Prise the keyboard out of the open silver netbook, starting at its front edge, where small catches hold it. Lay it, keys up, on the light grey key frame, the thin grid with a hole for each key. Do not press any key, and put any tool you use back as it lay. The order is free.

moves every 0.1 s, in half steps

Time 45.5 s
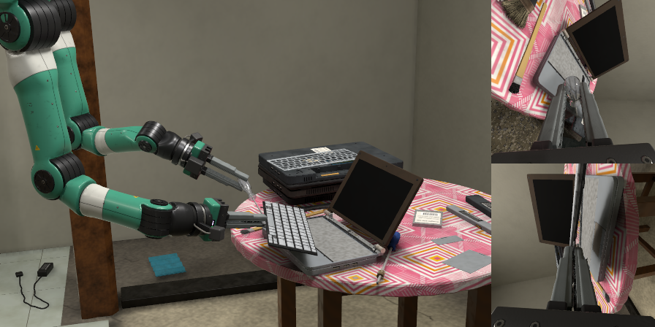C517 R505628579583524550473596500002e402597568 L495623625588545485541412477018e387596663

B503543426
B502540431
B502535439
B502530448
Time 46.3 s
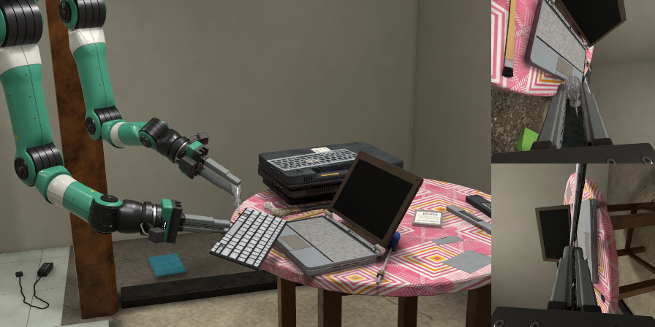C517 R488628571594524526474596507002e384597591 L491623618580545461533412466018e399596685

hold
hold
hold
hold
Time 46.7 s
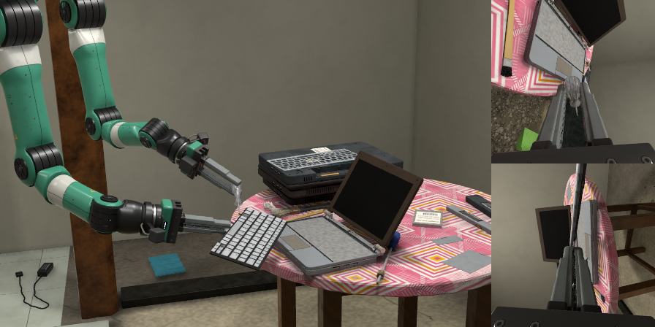C517 R488628571594524526474596507002e384597591 L491623618581545461533412466018e399596685

hold
R515502460500516500500 L504510499492494512500
R528504423500530500500 L508518499483490523500
R538504391500542500500 L512524498476486533500
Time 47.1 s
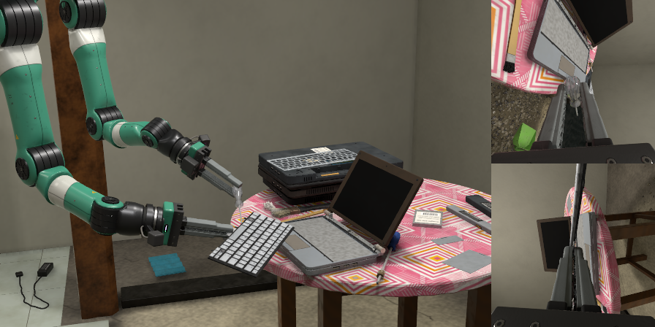C517 R491629564596524517475596510002e385597590 L492624618578549462541413473018e400596685

R536504381498546501500 L512526498473486536500
R527504380499548503500 L510528498473484536500
R520504379498548501500 L510528498473484536500
R514502379498548501500 L510528498473484536500
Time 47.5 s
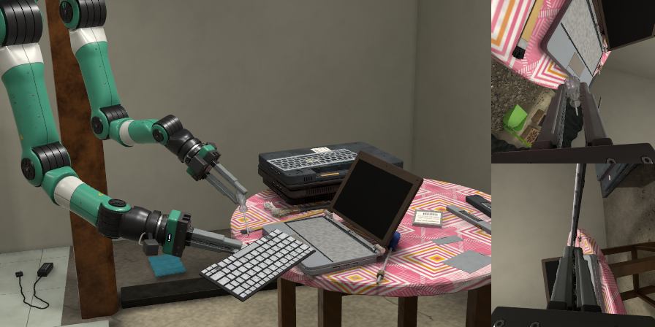C517 R495630543597524490478596516002e390596586 L494629618570559460561421491018e404595682

R508502379498548501500 L511526496473484536500
R500500382498548501500 L509528496473484536500
R493498385498548501500 L509526496473486536500
R486496385497548499500 L509526496474486538500
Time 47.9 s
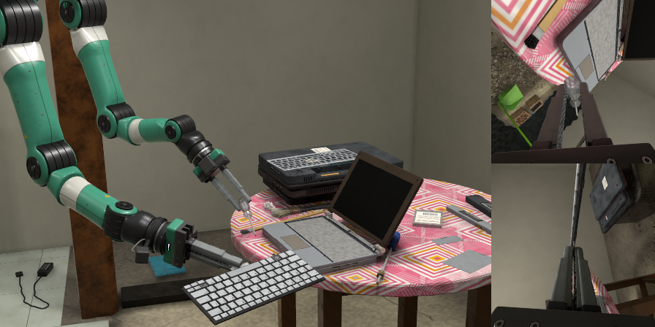C517 R495630524590524464482596521002e394594583 L495634617561566456576436508018e408593681

R481494388497548499500 L511524496473486536500
R474494392496546500500 L511524496473484536500
R468492394496546501500 L509526496475484535500
R462490399496546500500 L509524496475484535500
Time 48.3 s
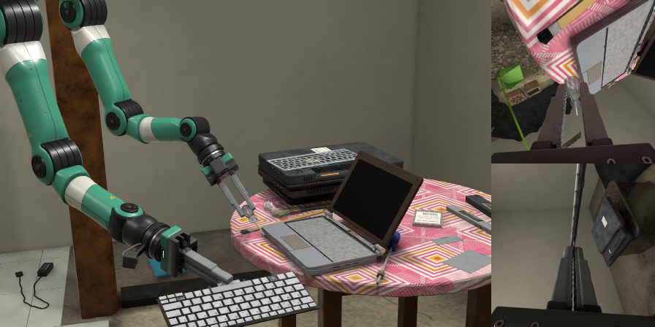C517 R490629505577523441488597523002e398592579 L497638616550571450586456524018e414591679

R457486403496548500500 L509524496475484535500
R451486410496548500500 L511524496473484536500
R446484414495548498500 L509528496476484537500
R442482420493546498500 L509534496478484538500
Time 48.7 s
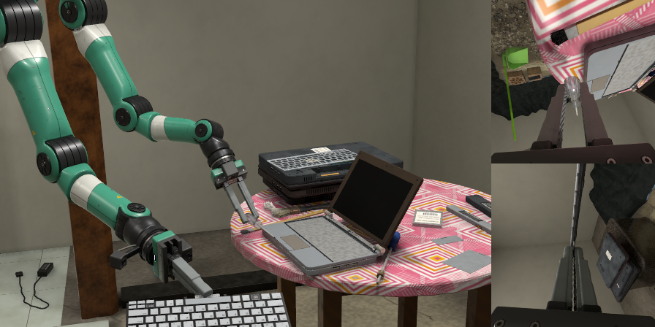C517 R482627490558522422495597523002e402590576 L499643615540573444590479538018e420588679

R438478423493546498500 L509542496485484538500
R435476431493546498500 L506550500498488533500
R431476436494548500500 L503552503511492524500
R427474444492548501500 L499542503514496514500
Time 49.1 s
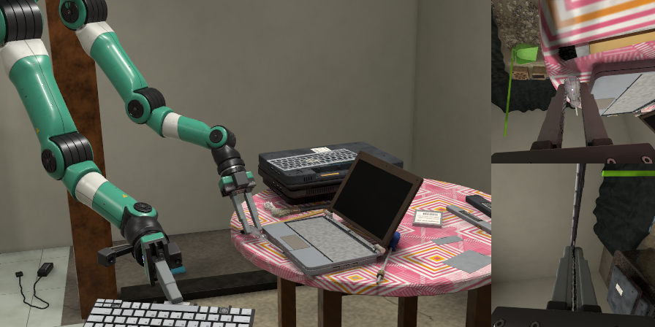C517 R471623479535518408502598520002e406588572 L500651615530578446590496544018e429583676

R425472449492546501500 L496528501509498507513
R422470457489546500500 L498514501
R424470465489544500500
R447476478492532501500
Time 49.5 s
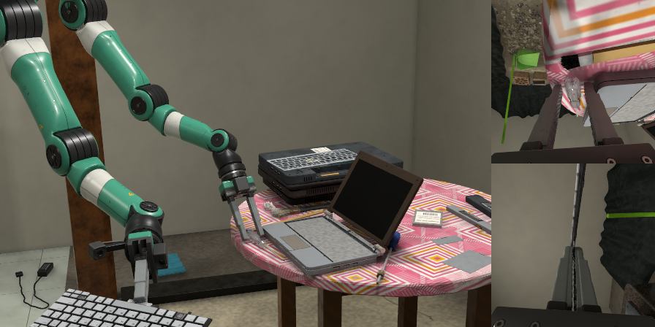C517 R458618471510513401506599514002e410585569 L499654616529580448589497544031e432580674

L500496500497500499500
L501476497489500494500
L502454495476502488500
L502436495468502482500
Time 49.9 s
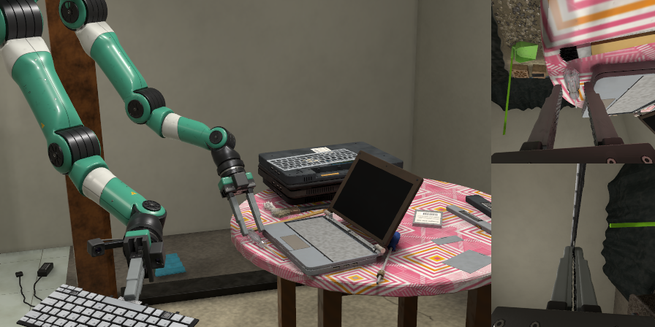C517 R456617471505512401506599512002e411584568 L500649615532575442590497544031e429583676

L502432495466502483500
L500448496473502487500
hold
L501490497
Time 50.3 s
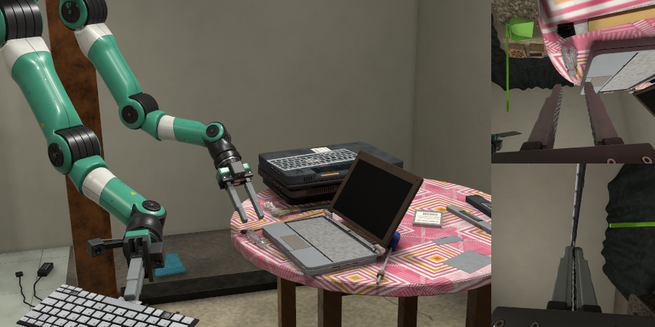C517 R456617471505512401506599512002e411584568 L500641614536564432590497544031e424587680

hold
hold
L500498500
R500490500e498490501 L500490500e500490500
R500472500e498474501 L500474500e500474500
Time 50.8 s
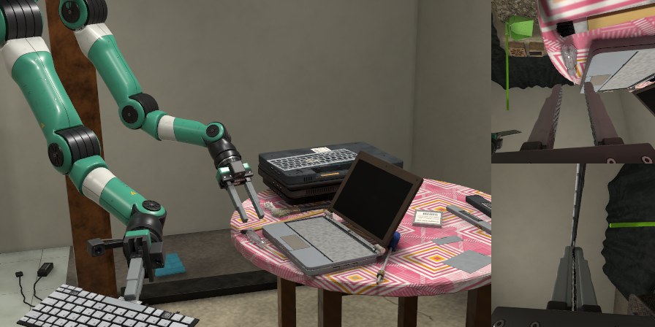C517 R456617471506512401506599512002e411583568 L500641614536563431590497544031e424587681

R500454500e496460501 L500454500e500458500
R500440500e495454504 L500440500e498450501
R500436500e493452505 L500436500e498448501
R500440500e497450503 L500442500e498448501
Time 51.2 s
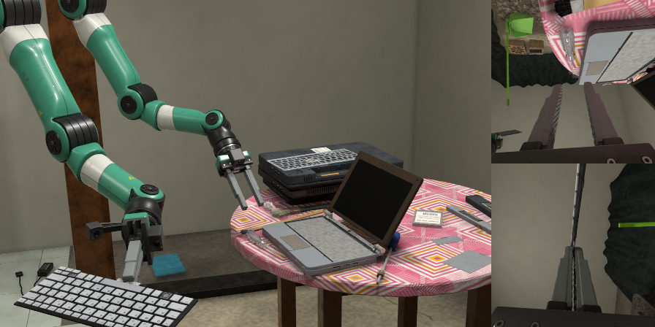C517 R456608471506512401506599513002e411576569 L500632615536563431590497544031e423580681

R500454500e503446497 L501454497e501446497
R500472500e507456495 Le503458497
hold
hold
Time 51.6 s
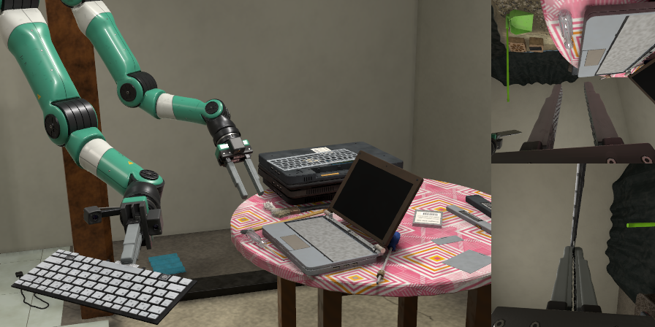C517 R456602471506512401506599512002e411569568 L500626614536563431590497544031e424572680

hold
hold
hold
B499502504
B498506511
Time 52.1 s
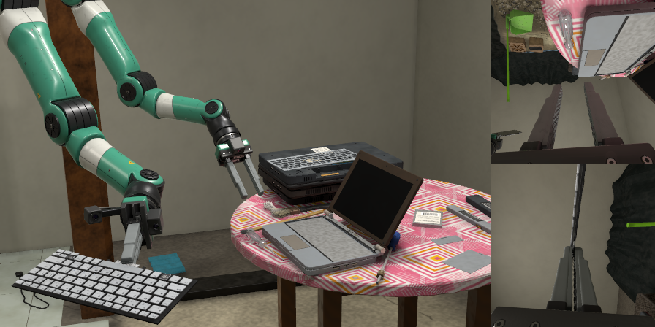C517 R456602471506512401506599512002e411569569 L500626615536563431590497544031e424572681

B496512518
L499500504 B494517526
B493523533
L499500503 B492528540
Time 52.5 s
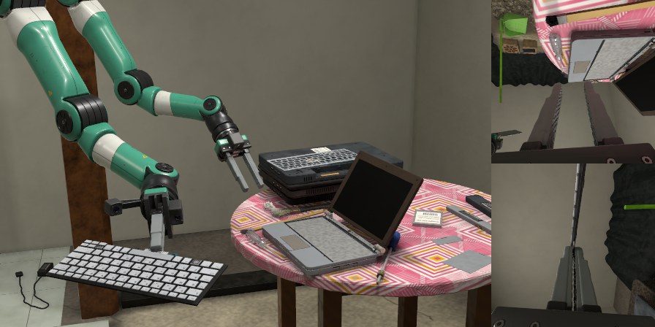C517 R467602484513512402505599513002e415569578 L500626630541563434586497551031e419572691

B491534545
B490539551
B491545556
B492550560
